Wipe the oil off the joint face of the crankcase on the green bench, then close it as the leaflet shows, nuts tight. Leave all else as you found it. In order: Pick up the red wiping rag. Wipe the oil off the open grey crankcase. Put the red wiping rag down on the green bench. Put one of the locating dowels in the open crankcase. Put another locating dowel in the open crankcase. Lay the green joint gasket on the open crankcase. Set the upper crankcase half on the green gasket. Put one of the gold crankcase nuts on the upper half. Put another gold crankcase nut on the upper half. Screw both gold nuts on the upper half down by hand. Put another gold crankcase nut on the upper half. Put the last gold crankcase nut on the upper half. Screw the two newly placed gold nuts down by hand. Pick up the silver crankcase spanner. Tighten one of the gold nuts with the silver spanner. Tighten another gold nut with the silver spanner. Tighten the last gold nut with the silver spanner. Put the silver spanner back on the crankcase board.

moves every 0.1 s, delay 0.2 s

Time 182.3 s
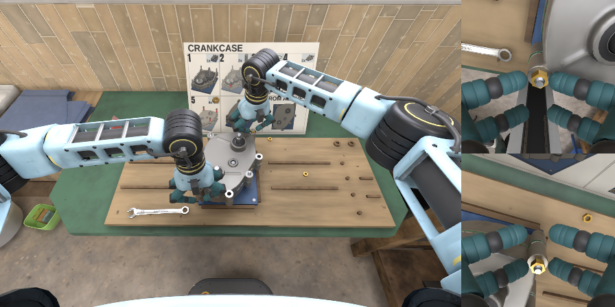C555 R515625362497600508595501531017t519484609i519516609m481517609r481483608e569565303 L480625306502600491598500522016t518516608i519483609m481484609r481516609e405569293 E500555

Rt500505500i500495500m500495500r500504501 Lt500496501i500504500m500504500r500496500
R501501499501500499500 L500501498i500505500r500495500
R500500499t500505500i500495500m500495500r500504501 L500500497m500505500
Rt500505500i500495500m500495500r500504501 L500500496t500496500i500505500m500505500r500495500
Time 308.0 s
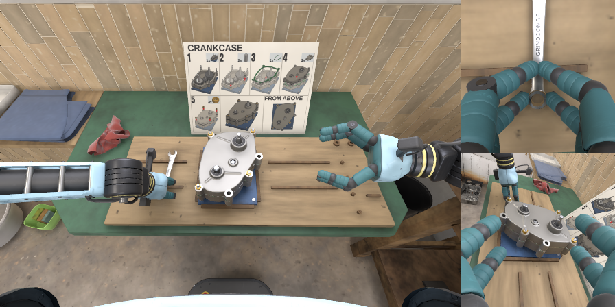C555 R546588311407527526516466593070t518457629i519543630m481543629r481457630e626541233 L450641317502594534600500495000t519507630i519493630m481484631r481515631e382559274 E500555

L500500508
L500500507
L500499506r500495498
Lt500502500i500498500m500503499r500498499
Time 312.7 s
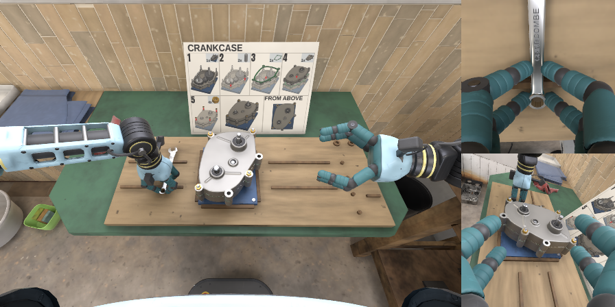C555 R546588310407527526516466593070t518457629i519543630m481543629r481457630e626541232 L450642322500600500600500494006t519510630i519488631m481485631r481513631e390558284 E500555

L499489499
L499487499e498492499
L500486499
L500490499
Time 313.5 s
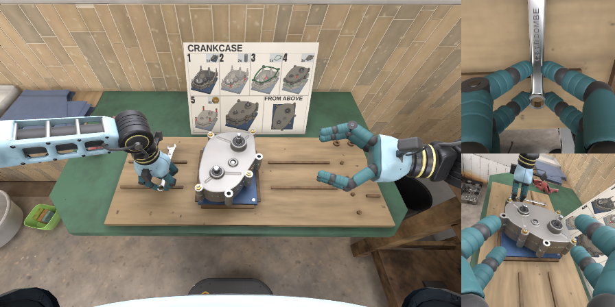C555 R546588310407527526516466593070t518457629i519543630m481543629r481457630e626541232 L450637322500600500600500494006t519510630i519488631m481485631r481513631e389555283 E500555

L499494499
L499487499
L499473499
L500462499
L501457499500501500500
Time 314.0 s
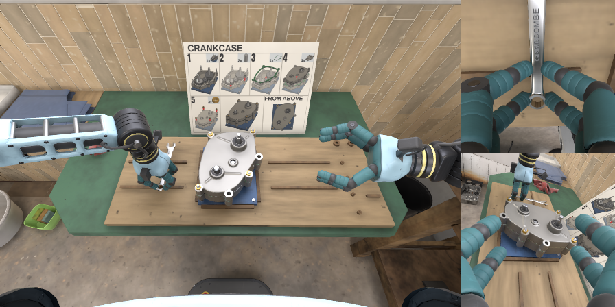C555 R546588310407527526516466593070t518457629i519543630m481543629r481457630e626541232 L450634322500600500600500494006t519510630i519488631m481485631r481513631e388554282 E500555

L502459499500503500500
L506470498500508500500
L510482499500514500500
L514493498500519501500
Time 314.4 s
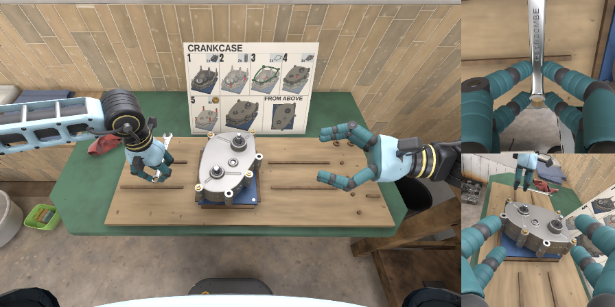C555 R546588310407527526516466593070t518457629i519543630m481543629r481457630e626541233 L450621322501600501600499492006t519510630i519488631m481485631r481513631e387549281 E500555

L516499499500521501500
L516502498500522500500e512497512
L516503498500522500500
L516502498500522500500
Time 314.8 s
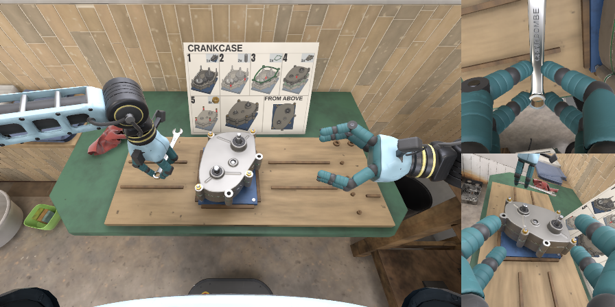C555 R546588310407527526516466593070t518457629i519543630m481543629r481457630e626541232 L455618322500600500596500471006t519510630i519488631m481485631r481513631e390549285 E500555

L515502498500521500500t500476486i500538472
L513502499500518499500
L510502499500513499500
hold
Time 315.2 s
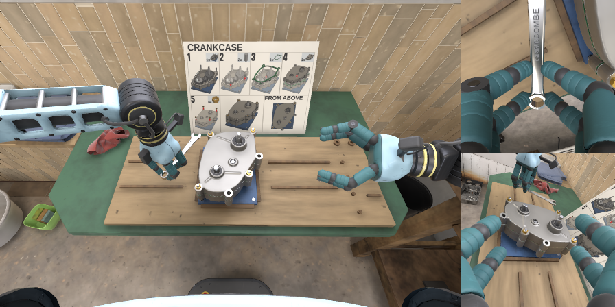C555 R546587310407527526516466593070t518457629i519543630m481543629r481457630e626541232 L460619321500600500585500448006t519510630i519488631m481485631r481513631e394548288 E500555

L502500499500503500500
hold
hold
hold
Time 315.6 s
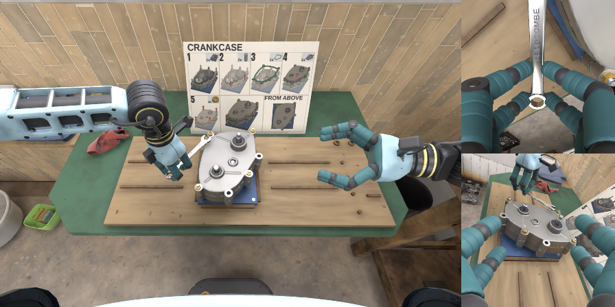C555 R546587310407527526516466593070t518457629i519543630m481543629r481457630e626541232 L463619321500600500580500440006t519510630i519488631m481485631r481513631e395548289 E500555

hold
hold
L498499499
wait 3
L500502502501502500500
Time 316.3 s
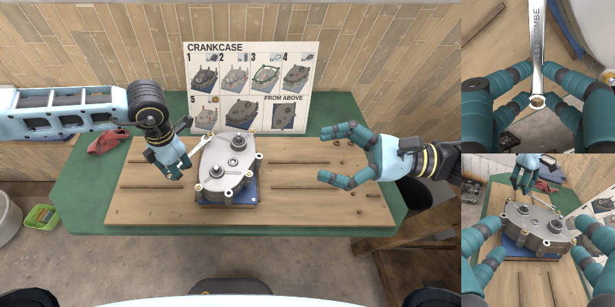C555 R546587310407527526516466593070t518457629i519543630m481543629r481457630e626541232 L462619321500600500580500440006t519510630i519488631m481485631r481513631e395548289 E500555

L500503504501503500500
L500503505
L500502505
L500500504
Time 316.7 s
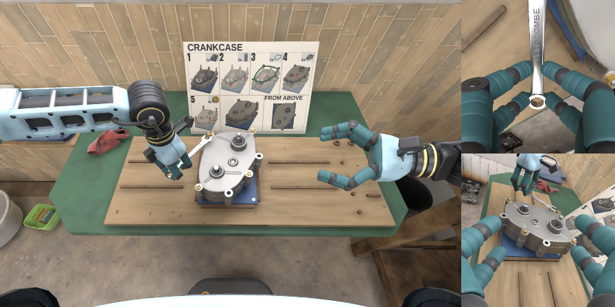C555 R546587310407527526516466593070t518457629i519543630m481543629r481457630e626541232 L462620323500600500579500438006t519510630i519488631m481485631r481513631e395548290 E500555

L500500503
L500499502
hold
L501499500
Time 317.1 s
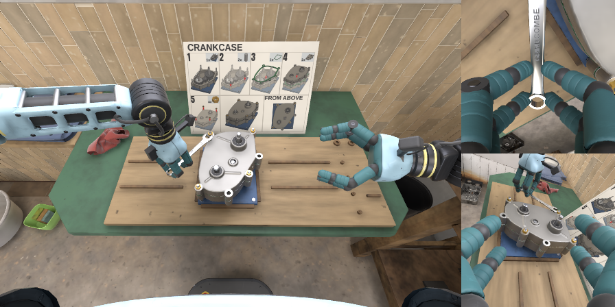C555 R546587310407527526516466593070t518457629i519543630m481543629r481457630e626541232 L463620324500600500579500438006t519510630i519488631m481485631r481513631e396548290 E500555

hold
L502499499
L502499499500499499500
L503499499
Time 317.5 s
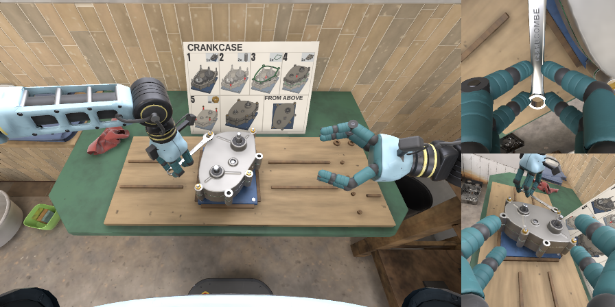C555 R546587310407527526516466593070t518457629i519543630m481543629r481457630e626541232 L463620325500600500579500438006t519510630i519488631m481485631r481513631e397548291 E500555

L503500499500498500500
L503500498501498500500
L504500498501497500500
L504499498500497500500
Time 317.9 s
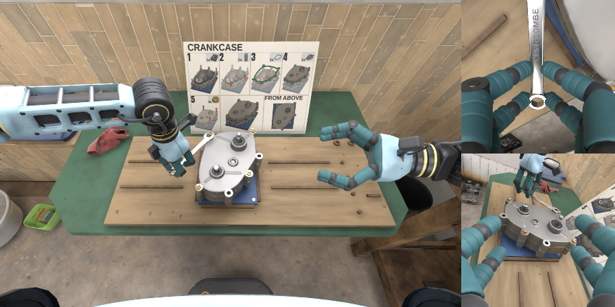C555 R546587310407527526516466593070t518457629i519543630m481543629r481457630e626541232 L464620325500600500580500440006t519510630i519488631m481486631r481513631e397549291 E500555

L503499498500497500500
Lt500477487i500539471m500539473
hold
hold
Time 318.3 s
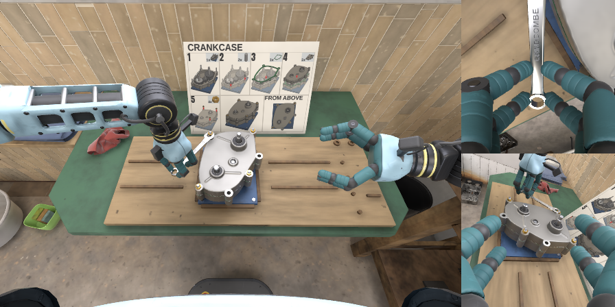C555 R546587310407527526516466593070t518457629i519543630m481543629r481457630e626541232 L465620324500600500582500443006t519510630i519488631m481486631r481513631e398549292 E500555

L502499498500498499500
L505499498500496499500
L506499499500494500500
L506499500500495500500
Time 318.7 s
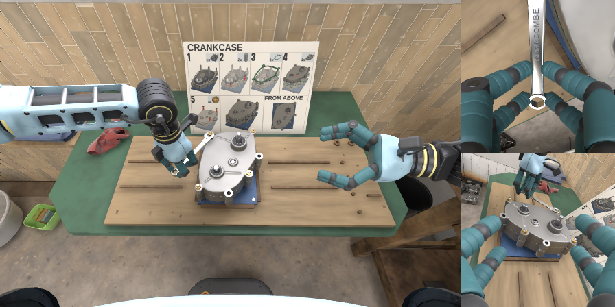C555 R546587310407527526516466593070t518457629i519543630m481543629r481457630e626541232 L466620324500600500583500445006t519510630i519488631m481486631r481513631e398549292 E500555

L505500502
L502500502
L497499504501503500500
L491499505501509500500
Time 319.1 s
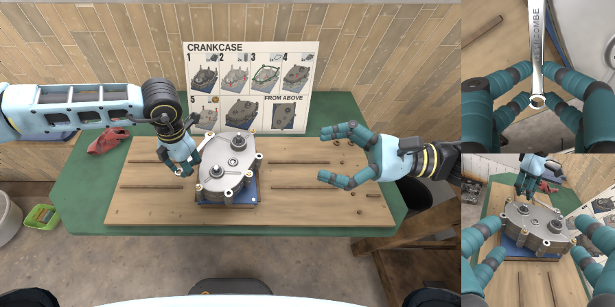C555 R546587310407527526516466593070t518457629i519543630m481543629r481457630e626541232 L468620325500600500586500449006t519510630i519488631m481486631r481514631e400549293 E500555

L485499509501515500500
L481499512500520500500
L479499516500523500500
L480499517500524500500
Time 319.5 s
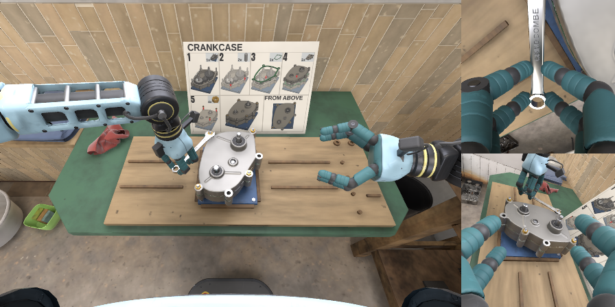C555 R546587310407527526516466593070t518457629i519543630m481543629r481457630e626541232 L464620328500600500578500437006t519510630i519488631m481486631r481513631e398549292 E500555

L481500519501523500500
L483499520501523500500
L484499521501523500500
L486499522500524500500
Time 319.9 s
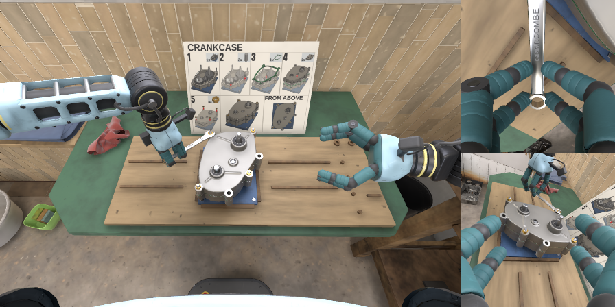C555 R546587310407527526516466593070t518457629i519543630m481543629r481457630e626541232 L458620334500600500558500418006t519510630i519488631m481486631r481513631e397549291 E500555

L488500523500524500500e505499504
L489499524501524500500e507499506
L491499524501523500500e509498506
L493499524501523500500
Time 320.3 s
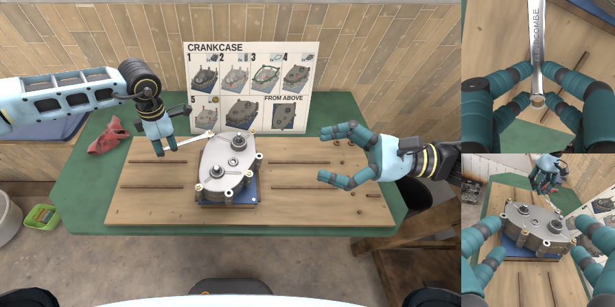C555 R546588310407527526516466593070t518457629i519543630m481543629r481457630e626541232 L453621342500600500532500405006t519510630i519488631m481486631r481514631e398550292 E500555

L495499525501523500500
L497499526501524500500
L499499526501524500500
L500499526500523500500
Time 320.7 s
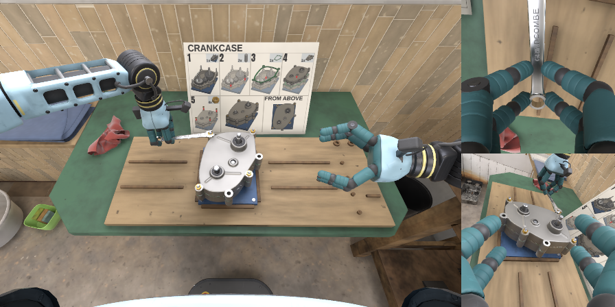C555 R546588310407527526516466593070t518457629i519543630m481543629r481457630e626541232 L451621351500600500506500400006t519510630i519488631m481486631r481514631e402550294 E500555

L502499522500520500500
L502499518501517500500
L502499511
hold
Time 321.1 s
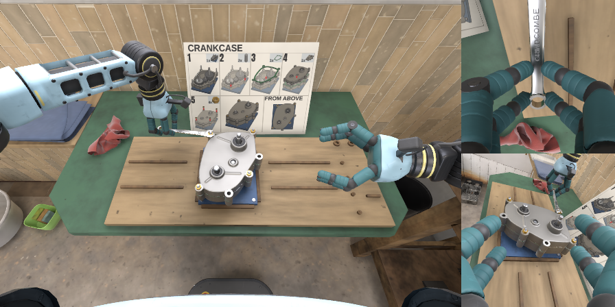C555 R546588310407527526516466593070t518457629i519543630m481543629r481457630e626541232 L451621359500600500481500402006t519510630i519488630m481486631r481514631e408551298 E500555

hold
hold
L500499497500499499500
L500499495500497499500
L499499494500495500500
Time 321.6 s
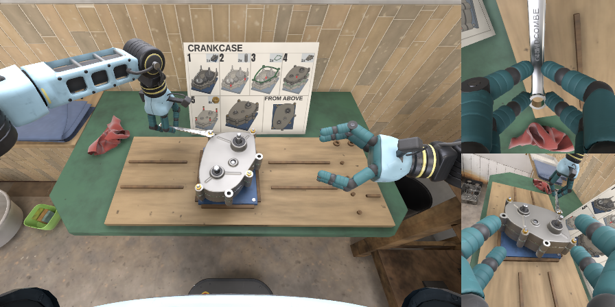C555 R546588310407527526516466593070t518457629i519543630m481543629r481457630e626541233 L451621361500600501477501403006t519510630i519488630m481486631r481514631e409551298 E500555

L499499493500495500500
L498499494500496500500
L496499495
L493499497
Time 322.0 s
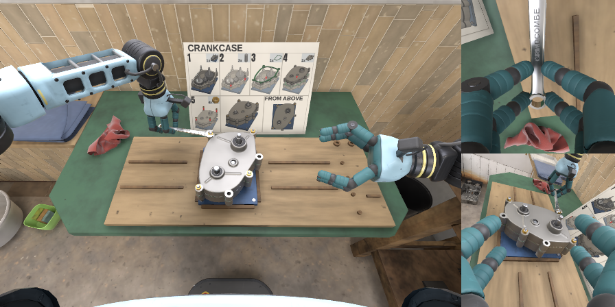C555 R546588310407527526516466593070t518457629i519543630m481543629r481457630e626541232 L451621359500600501482501402006t519510630i519488630m481486631r481514631e407551297 E500555

L490499497
L489499498
L489498497
L490497497
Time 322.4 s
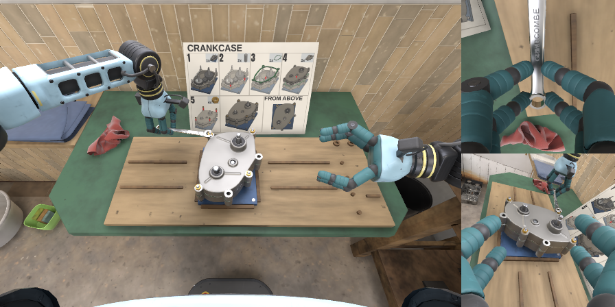C555 R546588310407527526516466593070t518457629i519543630m481543629r481457630e626541232 L449620358500600501483501401006t519510630i519488630m481486631r481514631e405551296 E500555

L490496495500498500500
L493496491500495500500
L496498487500491500500
L498499482499488500500t500477488i500539470r500461473
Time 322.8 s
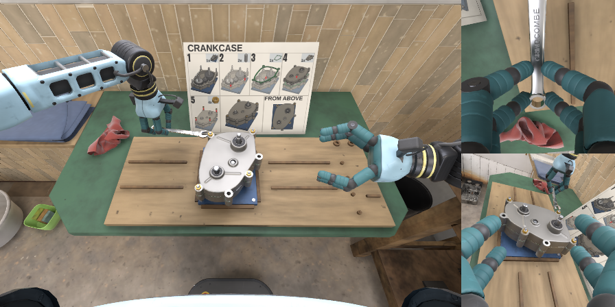C555 R546588310407527526516466593070t518457629i519543630m481543629r481457630e626541232 L446620357500600501484501401006t519510630i519488630m481486631r481514631e402550295 E500555

L500499479499485499500
L502499475499482499500
L503499472500480499500
L505499470500478500500
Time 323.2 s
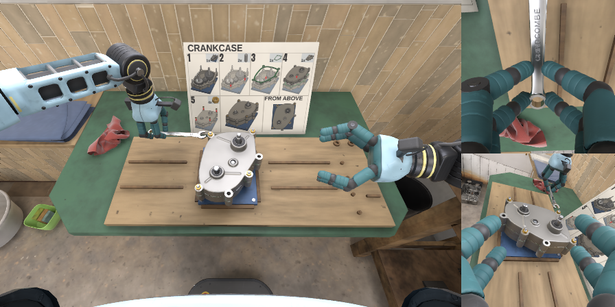C555 R546588310407527526516466593070t518457629i519543630m481543629r481457630e626541232 L445619352500600500498500400006t519511630i519489630m481486631r481514631e398550292 E500555

L506499470500478500500
L508500471499479500500e492496492
L510500473499480500500
L512500473499479500500
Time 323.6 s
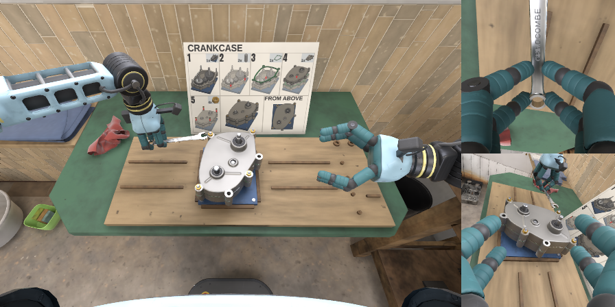C555 R546588310407527526516466593070t518457629i519543630m481543629r481457630e626541232 L447619342500600501524501403006t519511631i519489630m481486631r481514631e394549288 E500555

L514499473500478499500
L514499474500478499500
L514499477500480499500
L513500480499483500500
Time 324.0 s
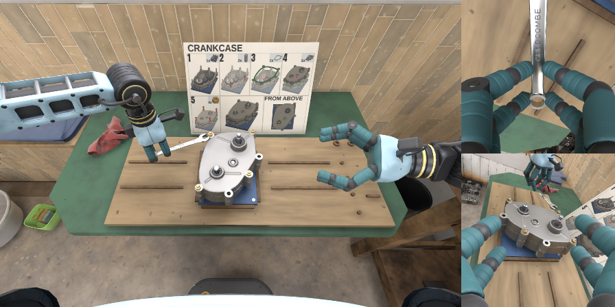C555 R546588310407527526516466593070t518457629i519543630m481543629r481457630e626541232 L451620333500600501547501412006t519511631i519489630m481486631r481514631e392549286 E500555

L512500483499485500500
L510500487499488500500
L507499491500492499500
L503499494500496499500
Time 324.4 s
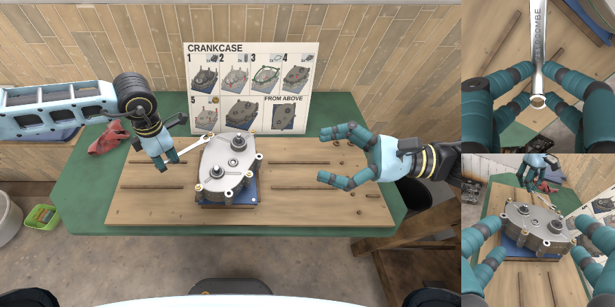C555 R546588310407527526516466593070t518457629i519543630m481543629r481457630e626541232 L456620327500600500565500424006t519511631i519489630m481486631r481514631e393549287 E500555

hold
hold
Li500538471
hold
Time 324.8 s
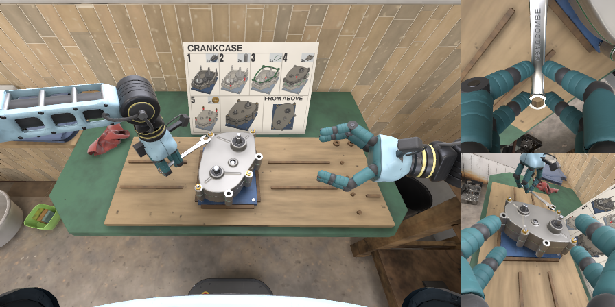C555 R546588310407527526516466593070t518457629i519543630m481543629r481457630e626541232 L457620325500600500569500427006t519511631i519489630m481486631r481514631e392549287 E500555

L500500500
L501502502500499500500
L503503504501498500500
L503503505
L503502505
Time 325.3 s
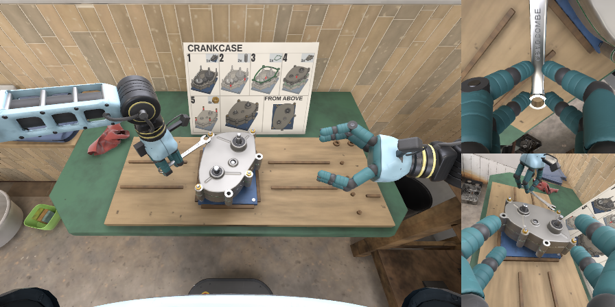C555 R546588310407527526516466593070t518457629i519543630m481543629r481457630e626541232 L458620326500600500569500428006t519511631i519489630m481486631r481514631e393549288 E500555

L501500504
L501500502
L501499501500500500500
hold
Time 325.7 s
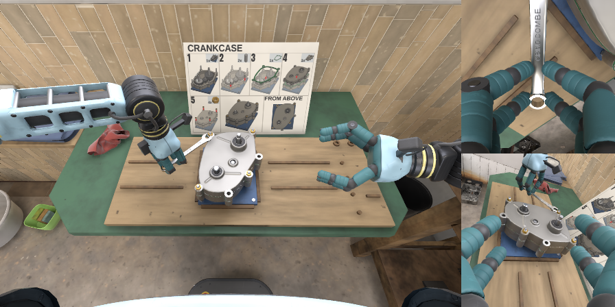C555 R546588310407527526516466593070t518457629i519543630m481543629r481457630e626541232 L459621328500600501570500428006t519511631i519489630m481486631r481514631e394550289 E500555

L501499500
hold
L501499500500499500500
L502499499
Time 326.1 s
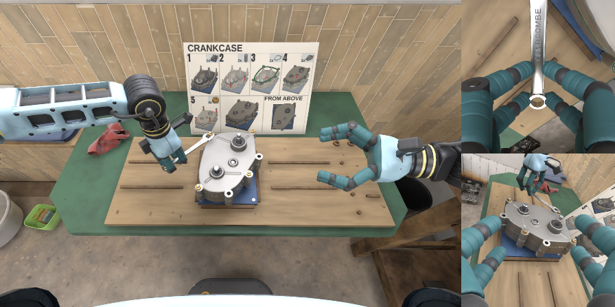C555 R546588310407527526516466593070t518457629i519543630m481543629r481457630e626541232 L459621328500600500570500428006t519511631i519489630m481486631r481514631e395550289 E500555

L503500498500498500500
L503500498
L503500498501497500500
L504499498501497500500
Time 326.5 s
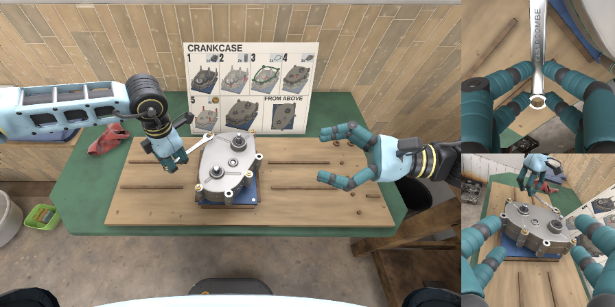C555 R546588310407527526516466593070t518457629i519543630m481543629r481457630e626541232 L460621328500600500571500430006t519511631i519489630m481486631r481514631e396550290 E500555

L504499498500497500500
L504499498500497500500
hold
hold
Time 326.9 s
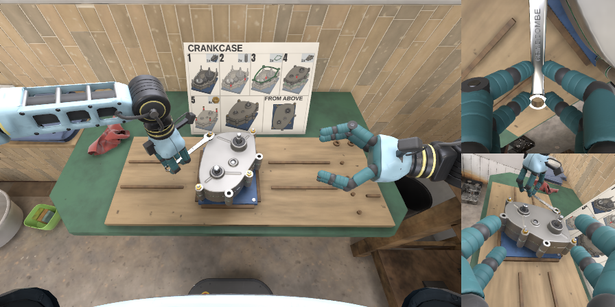C555 R546588310407527526516466593070t518457629i519543630m481543629r481457630e626541233 L461621328500600500574500432006t519511631i519489630m481486631r481514631e397550291 E500555

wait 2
L502499498500498499500
L504499498500496499500
L506499498500494500500
L506500500501495500500
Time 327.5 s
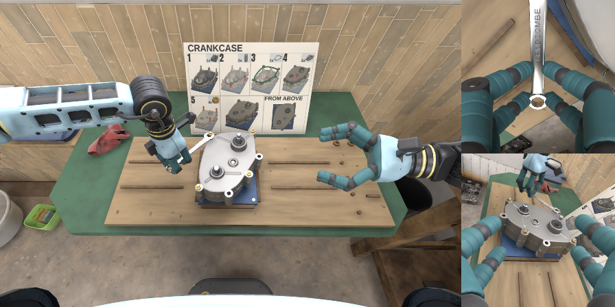C555 R546588310407527526516466593070t518457629i519543630m481543629r481457630e626541233 L462621327500600500575500434006t519511631i519489630m481486631r481514631e397550291 E500555

L505500501501496500500
L503500502
L498499503500503500500
L492499506500509500500
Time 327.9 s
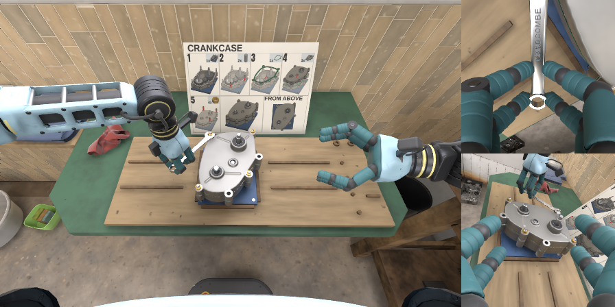C555 R546588310407527526516466593070t518457629i519543630m481543629r481457630e626541232 L464621327500600501579501439006t519511631i519489630m481486631r481514631e398550292 E500555

L487499511500515500500
L484499514500519500500
L483499517500521500500e496497498
L483499519501522500500e498497498
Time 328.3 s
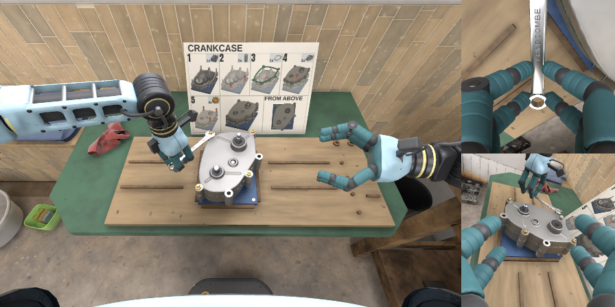C555 R546588310407527526516466593070t518457629i519543630m481543629r481457630e626541233 L462621330500600500572500430006t519511631i519489630m481486630r481514631e397550291 E500555

L483499521501522500500e500498500
L485499522501522500500e502499501
L486499523501522500500
L488499524501522500500
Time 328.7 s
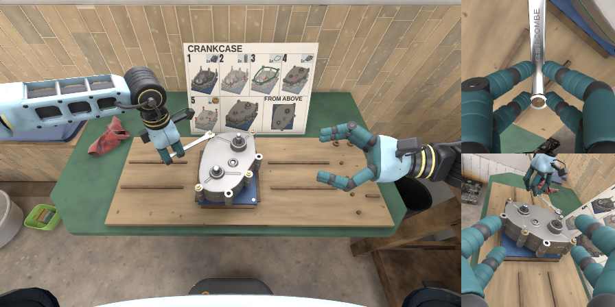C555 R546588311407527526516466593070t518457629i519543630m481543629r481457630e626541233 L456621337500600500552500415006t519511631i519489630m481486630r481514631e397550291 E500555

L489499524501522500500i500537472m500538474r500460471
L491499524501522500500
L493499522501520500500
L495499519501516500500
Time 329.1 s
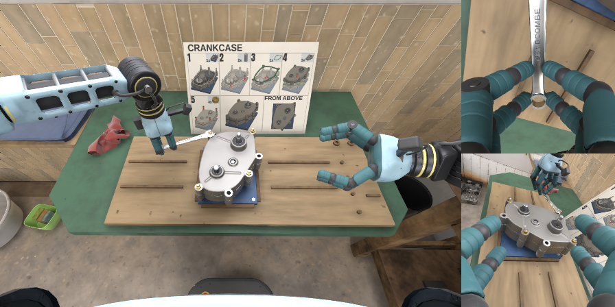C555 R546587311407527526516466593070t518457629i519543630m481543629r481457630e626541233 L453620344500600500529500404006t519511631i519489630m481487630r481514631e399549293 E500555

L497499513501510500500
hold
hold
hold
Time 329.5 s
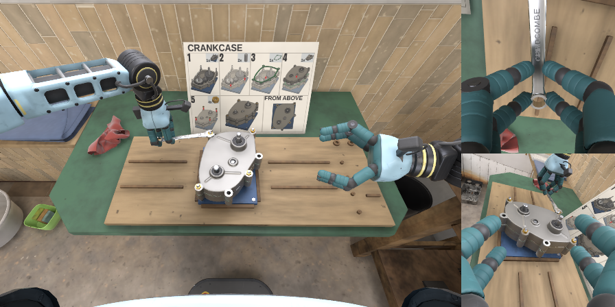C555 R546587311407527526516466593070t518457629i519543630m481543629r481457630e626541233 L451620350500600500512500401006t519511631i519489630m481487630r481515631e401550294 E500555

L499499507501505500500
L498499513501511500500
L498499521501517500500
L499499525501521500500
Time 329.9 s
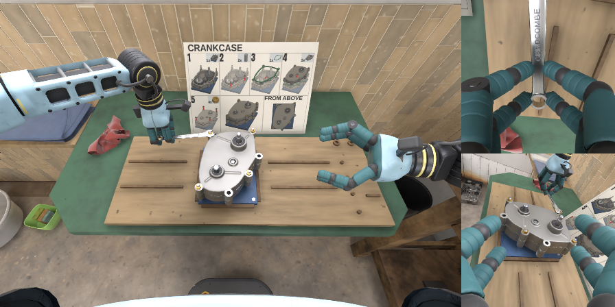C555 R546587311407527526516466593070t518457629i519543630m481543629r481457630e626541233 L451620351500600500509500400006t519511631i519489630m481487630r481515631e402550295 E500555

L501499528501523500500
L503499528501524500500
L504499526501521499500
L504499522501518499500
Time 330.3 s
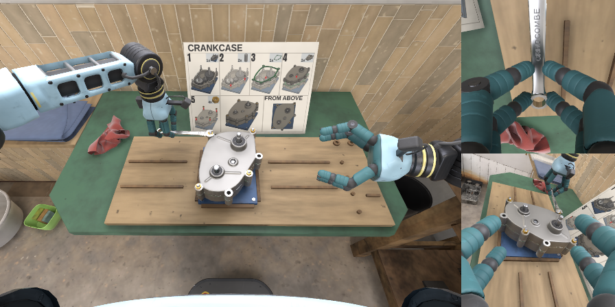C555 R546587311407527526516466593070t518457629i519543630m481543629r481457630e626541233 L451620358500600499486499401006t519511631i519489630m481487630r481515631e408551299 E500555

L503499514t500476486i500536473m500536475
L502499508502506500500
hold
hold
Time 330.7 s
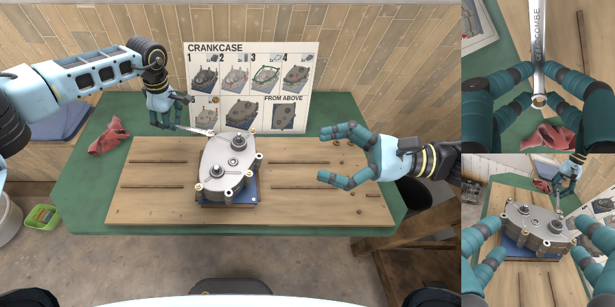C555 R546587311407527526516466593070t518457629i519543630m481543629r481457630e626541233 L452620364500600499468499405006t519511631i519489630m481487630r481515631e413552301 E500555

hold
L499499499501497500500
L499499495501494499500
L498499492501491499500
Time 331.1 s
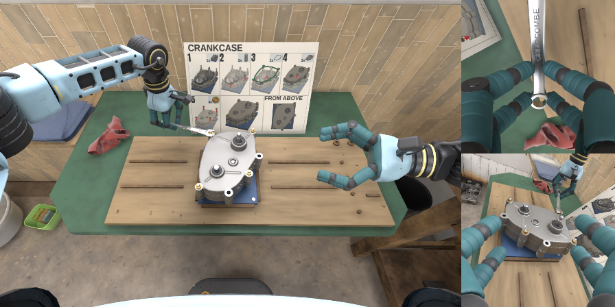C555 R546587311407527526516466593070t518457629i519543630m481543629r481457630e626541233 L452620365500600500467500406006t519511631i519489630m481487630r481515631e413552301 E500555

L497499490500491499500
L496499491500493500500
L494499494
L492499497
